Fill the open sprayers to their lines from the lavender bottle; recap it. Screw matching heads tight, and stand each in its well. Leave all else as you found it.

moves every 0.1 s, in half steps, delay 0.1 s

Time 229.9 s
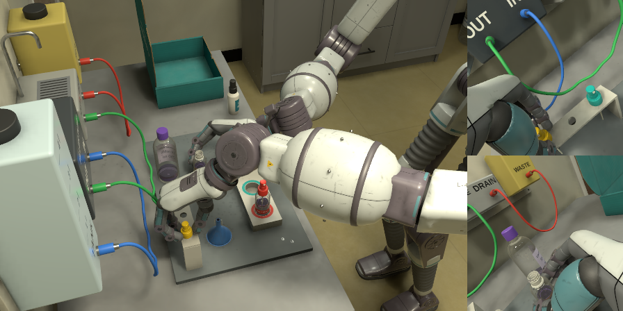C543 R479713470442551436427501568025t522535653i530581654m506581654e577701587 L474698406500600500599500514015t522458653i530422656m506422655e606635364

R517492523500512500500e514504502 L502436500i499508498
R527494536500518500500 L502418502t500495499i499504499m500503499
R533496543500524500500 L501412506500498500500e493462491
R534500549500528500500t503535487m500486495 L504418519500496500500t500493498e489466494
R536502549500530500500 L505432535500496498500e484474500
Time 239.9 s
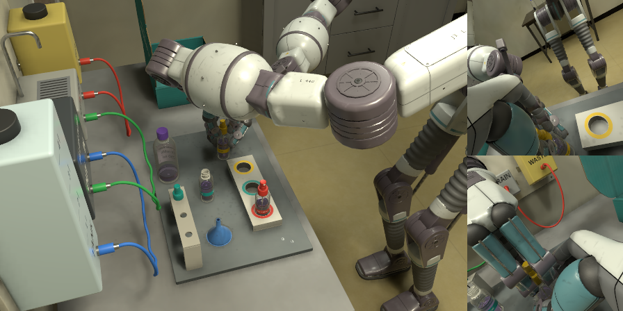C543 R492712492475550417404501529025t522535653i530581654m506581655e575678633 L489699488500600500418500443015t524460653i531425655m505423655e553628416

R502502498500522500500e518536468 L499502504500422500500t500501500i500498500m500498500e540514429
R505502495500532500500 L502502500500392500500t499505500i500494500m500495500
R505500493502536500500 L503498496502384500500t499506500i500493500e571512393
R507500493500534500500 L502498498504392501500t498505500i500496500
R505500497500530500500e526544445 L500498500504402503500t499502500e556480415
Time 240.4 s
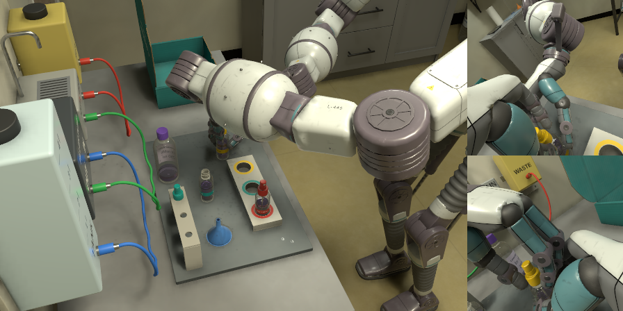C543 R492713492459551424412501548025t522535653i530581654m506581655e580686626 L490700489501600498478499403027t523465653i530418655m506419655e563631400

R506502497500528500500 L497500504504410503500t499500500i500501500
R506500497502526500500 L498500502502418502500m499497500
R505502497502524500500 L502502502502426500500e537506463
R503500496500524500500 L502498500502428500500m500500499e541544477
R503500496500524500500 L502502502502424500500m500501500e549590493
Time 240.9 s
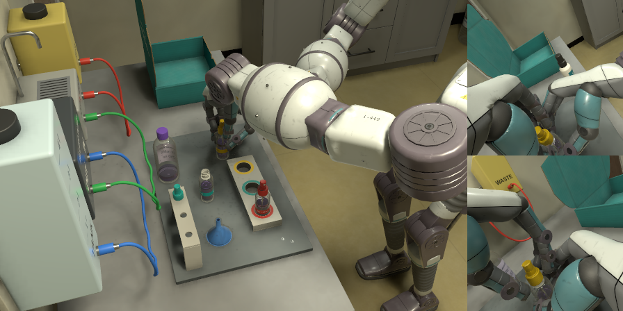C543 R492713492444551435425501566025t522535653i530581654m506581655e586696614 L489700489501600499548499412028t521466653i530418655m505417654e574627385

R503500496500524500500 L500502502500420502500e553620513
R503500496500526502500 L496500499500416502500e546620530
R503500494500528502500t502536487i500478493 L494498499500410502500
R503502494500528500500e511524433 L496500497498406502500
R503502494500530500500 L498500500496398501500
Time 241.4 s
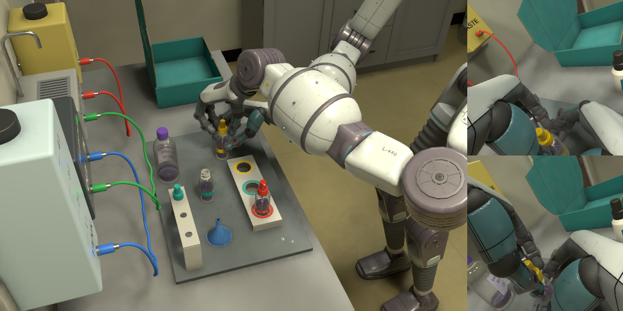C543 R492713491431551449441501581025t522535653i530581654m506581655e591703600 L489700489501600502594499466027t521466653i530418655m505418654e584651389

R501500496500532500500 L498502500496392501500
R503500496500526500500 L498500502496412501500e475546577
R500500498500514500500 L500500500496454501500
hold
hold
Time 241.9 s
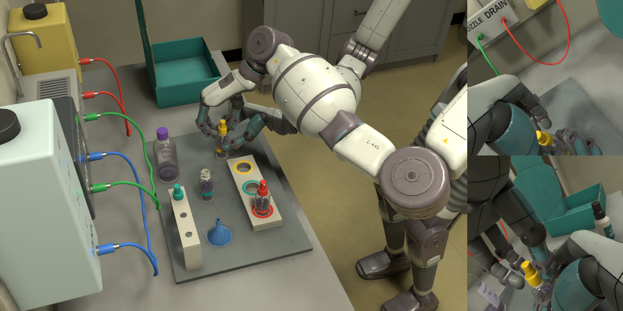C543 R492713491422551463457501590025t522535653i530581654m506581655e594707586 L488700489499600501595500530027t521466653i530418655m505418654e581663404

hold
Lt500498500i500502500m500501500
R500500500 Lt500495500i500506500m500505500
Lt500495500
L500500500500502500500t500495500i500506500m500505500
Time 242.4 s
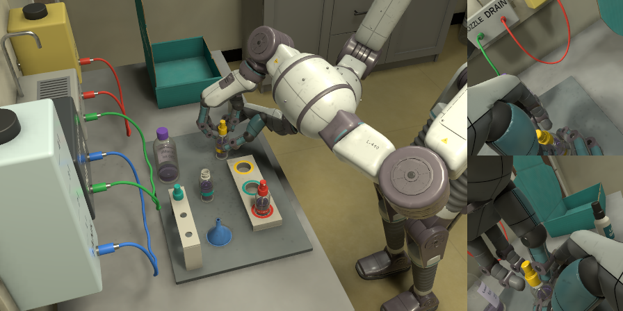C543 R492713491422551463457501590025t522535653i530581654m506581655e594707586 L489700489500600500595500530022t522464653i530422655m505421655e581663404

Lt500501500i500506500m500505500
Lt500501500i500503500m500505500
L500502500500502498500t500498499i500503499m500502500
L500502500t500493499i500503499
L500500500500502500500t501489498i500505498m501500499
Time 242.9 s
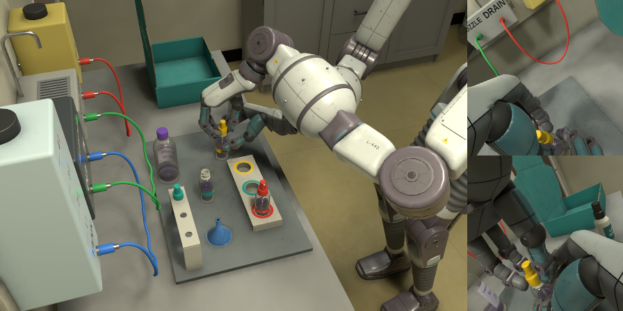C543 R492713491422551463457501590025t522535653i530581654m506581655e594707586 L489700489500600500596500529016t521463653i530426655m505427655e581663404

L500500500500508500500t501488498i499507498m501501499
R500500502500488500500 L502502500500546500500t501490497m500502498
R497500504500474500500e486482561 L502504498500586500500t500491498m500503499e522454426
R497500506500468500500 L505504497500604502500t500493498i500507498
R497500506500468500500 L504502499502602500500t500492498i500508498
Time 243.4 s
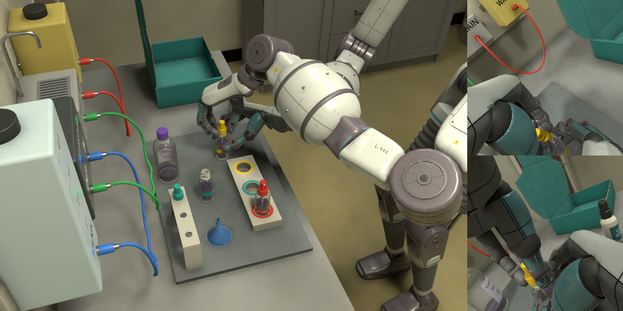C543 R492713491427551455448501585025t522535653i530581654m506581655e593706591 L489700489500600499600499490014t522460653i530426655m506426654e583659397

R497500506500472500500 L502504500504594501500t500491498
R495500505500474500500e482474560 L500504500504586499500m500503499e489438464
R495500503500476500500 L500504498502580498500e477436477
R495500503500476500500 L498504498502578498500t501490498
R495500503500476500500 L498504498502578498500
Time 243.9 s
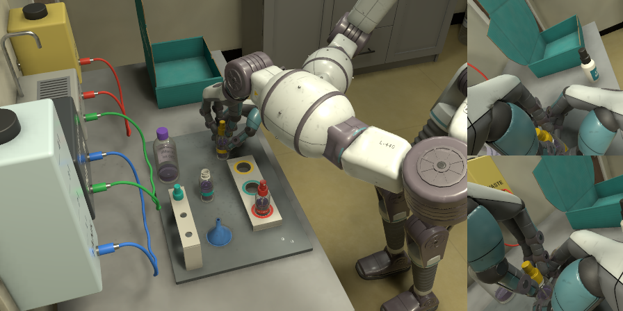C543 R492713491439551440430501572025t522535653i530581654m506581655e589700606 L490700489500600499565499424013t521460653i530427655m505426654e582643386

R495500503500476500500 L500504500502578498500
R495500503500474500500e477464553 L500504500500582498500t501489497i499509497
R495500505500474500500 L498504502500588498500
R493500505500472500500 L498504502500594498500
R495500503500468500500 L498504502500604498500
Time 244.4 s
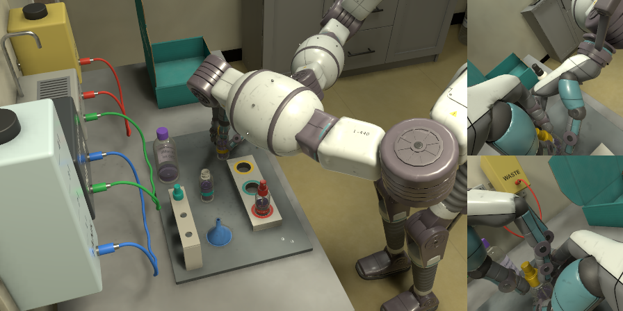C543 R492713492453551428417501556025t522535653i530581654m506581655e584692619 L490700488499600500499500400013t522460653i530427655m505427654e573639392

R495500503500466500500e466446560 L500504502500614500500e424478597
R494500503500464500500 L497504504498618498500e419460606
R494500503498466500500 L495502503496608497500e426452601
R496500501498478500500 L497502504496568497500
L500502502498528498500
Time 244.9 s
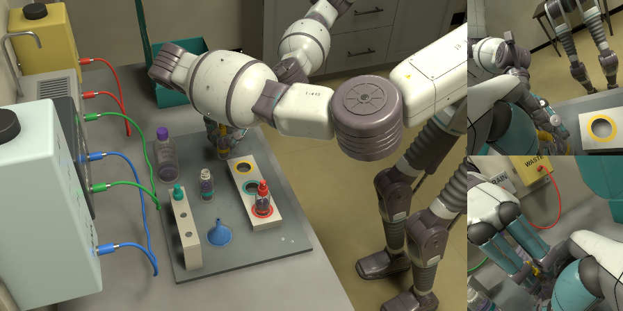C543 R492713492474550418405501531025t522535653i530581654m506581655e576680632 L489700488500600501420500440013t522460653i530427655m505427654e556633414

hold
R499500496
hold
Lt499494498i500505498m500502499
L499502504500498500500t500499500i500501500m500501500
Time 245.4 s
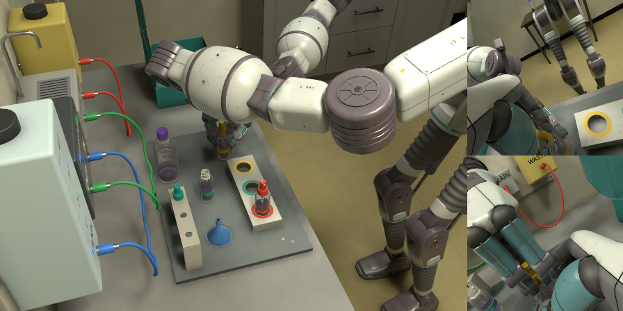C543 R492713492475550417404501529025t522535653i530581654m506581655e575678634 L489700488500600500417500444013t522460653i530427655m505427654e554632417

L500502500500496500500t500501500i500499500m500499500
L500502498500496500500
R501500496500504502500 L500502500500480500500t500501500i500499500m500498500
R503500496500518502500 L499502504500440500500i500499500e534514446
R505502497500528500500 L502502502500402500500t500504500i500496500m500495500
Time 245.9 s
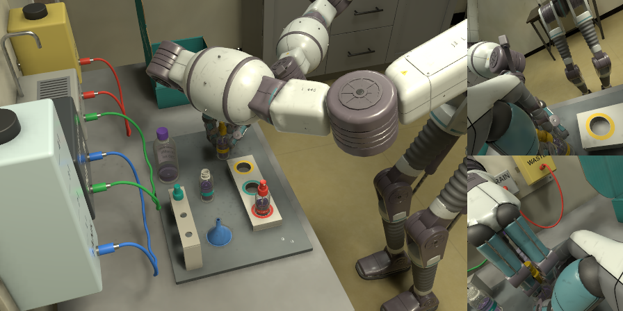C543 R492713492474550417405501531025t522535653i530581654m506581655e575679633 L489700489500600500423500436017t522463654i530425655m505425655e555632416

R507500495500534500500e534554446 L503500496502386500500t500506499i500491499m500493500e573522395
R507500493500534500500 L503498496504386501500
R507500495500532500500 L500496500504396503500t499502500i500496500
R506502497500530500500t504536486 L499500504504404503500t499498500e558500427
R507500495502528502500 L497502504502412502500i500502500
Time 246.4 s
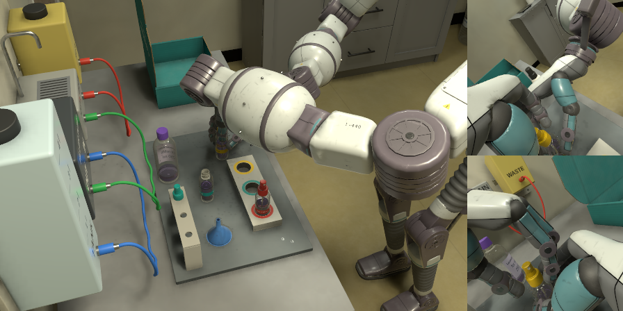C543 R492713492454550427416502555025t522535653i530581654m506581655e583690622 L490700488500600499504499400029t522468653i530417655m506421654e570637394

R507500495502528502500e520536442 L498500502502416500500t500498500m500496501e546518462
R505500497502526500500 L500500502502420500500e553564483
R503500496500526500500 L500500502502418502500m500499500e562606506
R503502496500528500500 L500500502502414502500m500501500e555612524
R503500494500528500500 L498500502500408502500
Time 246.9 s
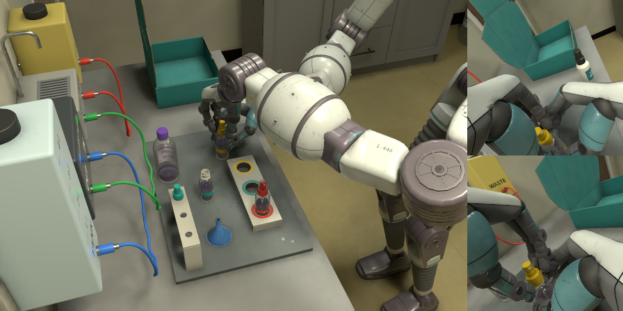C543 R492713492439551439430501572025t522535653i530581654m506581655e588698609 L489701489501600500570499428027t521466653i530419654m506417655e582646387

R505500495500530500500 L498500500498404502500i500499500
R503500494500530500500 L496498501498400502500
R503502494500532500500 L498500502498396502500
R503500494502532500500e508520426 L498500502498396500500e475546581
R503500496502524500500 L500500500496422499500e470518560
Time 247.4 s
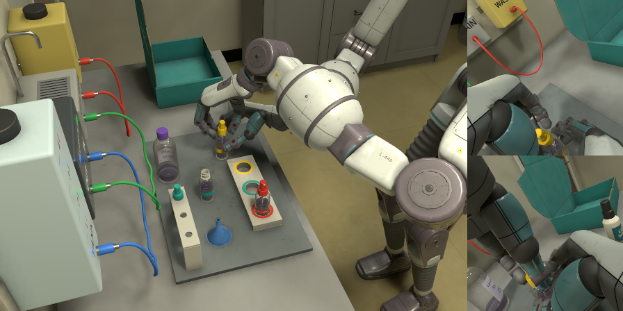C543 R492713491426551457451501587025t522535653i530581654m506581655e593706592 L489701489501600502600499505027t521466653i530418654m506418655e587665399

L498498500496462501500
hold
hold
hold
Lt500499500i500501500m500502500
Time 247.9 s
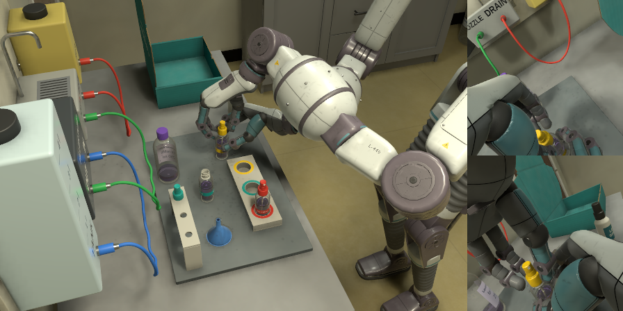C543 R492713491422551463457500590025t522535653i530581654m506581655e593707585 L489700489500600501595500530027t521466653i530418654m506418655e583668407

Lt500495500i500504500m500505500
L500502500498502500500m500505500
Lt500495500i500505500m500505500
L500500500500502500500t500501500i500505500m500505500
Li500505500m500505500
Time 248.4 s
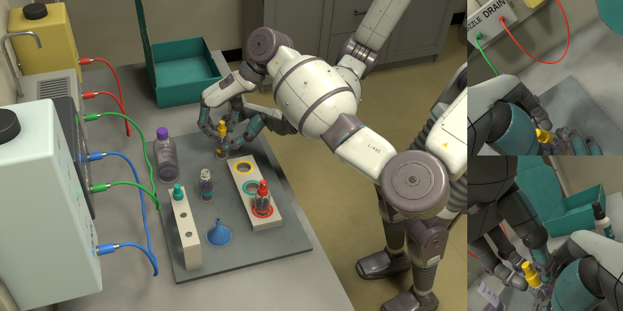C543 R492713491422551463457500590025t522535653i530581654m506581655e593707585 L489701489500600500596500529018t522462653i530423655m506424655e583667407

Li500505500m500505500
L500500500500502500500t500497500i500501500m500501500
Lt500492498i500501499m500500499
R500500500500498500500 L500500500500510500500t501489497i500503498m500501498
R500500502500488500500 L502502500500546500500t501489497i500505498m500503498
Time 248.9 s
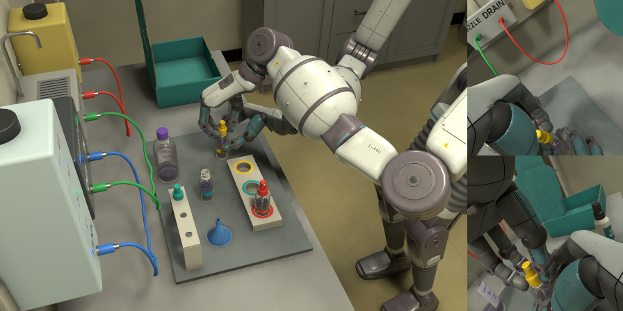C543 R492713491422551463457500590025t522535653i530581654m506581655e593707585 L489700489500600500596500528016t522462653i530426655m506427655e583667406

R499500504500476500500 L504504499500586500500t500495499i500504499m500503499e520454424
R497500504500468500500 L505502497500604500500t500495499
R497500504500468500500 L505502497502602500500t499494499i499504499
R497500506500472500500 L502502498504594499500t500492498i499505498
R497500506498474500500e482474562 L500502498504586499500m501504498
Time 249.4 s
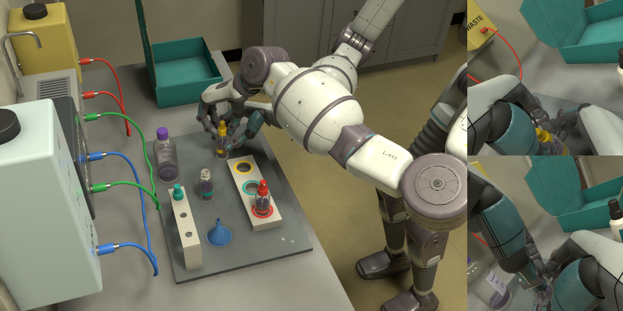C543 R492713491432551448439500579025t523536653i530581654m506581655e592703598 L489701489500600498590500457014t522461653i530426654m505426655e586657392

R495500505498476500500 L500502498502582498500e475438476
R495500505500476500500 L500502498502582500500
R495500503500476500500 L498502498502580498500
R495500503500474500500 L498502498502580498500
R495500503500474500500 L500502500502584498500
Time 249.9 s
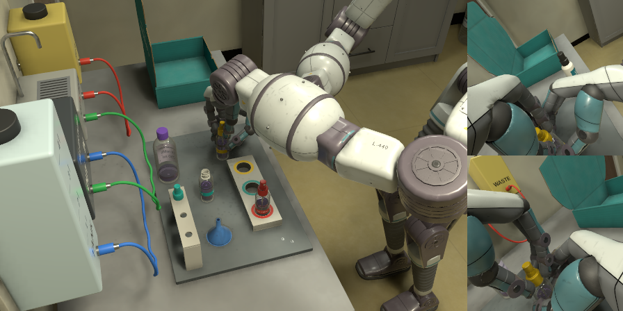C543 R492713491444551435424501565025t523536653i530581654m506581655e587697611 L490701489500600499540499409014t522460653i530426654m506426654e580644388

R495500503500472500500e474460555 L500502500500590498500
R495500503500472500500 L500502502500598498500t498493498
R493500505500468500500 L498502502500606498500
R495500505498466500500 L498502502498614498500t495493498m500502499e420470596
R494500503498464498500 L500502502498618500500e416448602
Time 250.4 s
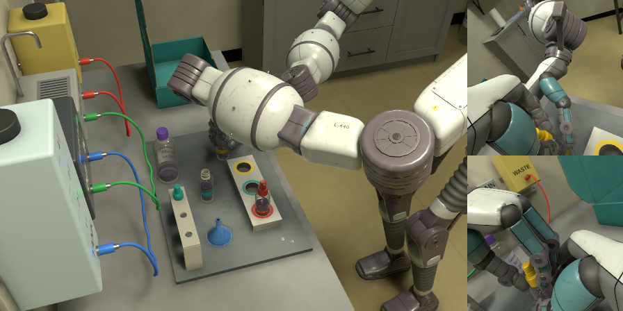C543 R492713492461551423411500545025t523535653i530581654m506580654e582688624 L489701488499600501460500408012t527460653i529426654m506428654e568642401

R495500503500468498500 L498500502498602500500t492494498
R498500502500480500500 L498498502498560498500
R502502498t501535487i499476492 L500502502496524497500t491496499i500501500m501506498
hold
Lm501505498
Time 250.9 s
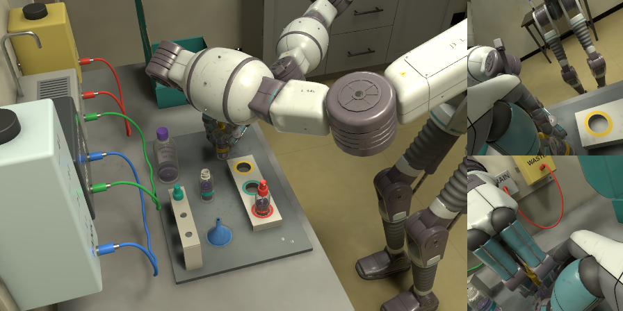C543 R492713492475550417404501529025t525536653i530582654m506580655e576679633 L489700488500600500417500444008t528457652i529430653m506426655e555634417

L500502502t492497499m501504498
Rt499535487m501488496 L499502504500498500500t496499499m500502499
Lt500500499i500499500m500501500
L500502502500496500500t500501500m500499500
L500502500500496500500i500499500
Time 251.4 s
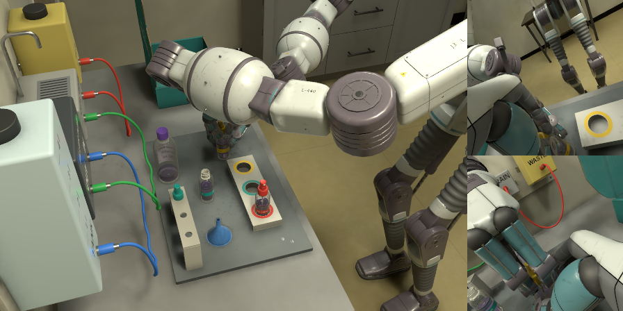C543 R492712492475550417404501529025t524536653i529582654m506580655e576679633 L489700488500600500418500443009t529457652i529429653m505425655e555634418

L500502502500468500500t498502501i500499500m500499500e514506474
L497500504500426500500t498502500i500498500m500498500
L498500502502394500500t497506500i500493500m500494499e561528407
L500500498502384500500t495508501i500491501m500493500
L500500498504390501500t493509501i500490501m500495500
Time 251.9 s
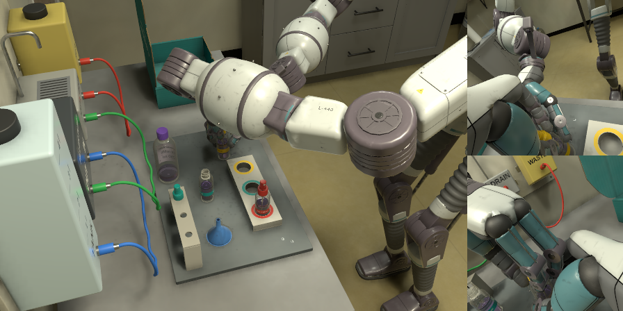C543 R492712492476550417404501529025t524536653i529582654m506580655e576679633 L489701489500600499458499409019t527462652i530424653m506421654e561637407

L500500500504400501500t495504501i500495501m500499500e568512418
L500500502504408503500t498500500i500499501
L494498499502412502500
L496500501502414502500t500498500e553540469
Rt499535487m501487495 L496500499502424502500m498497501e551570493
